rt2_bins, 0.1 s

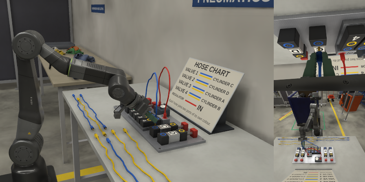R 570 -159 93, 71 0 -70, -1 100 -1, 12. Base. Camera 69 -1106 551, 39 87 -30, 92 -40 2

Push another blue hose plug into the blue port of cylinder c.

0 128 128 126 128 128 128 255 128 128 128
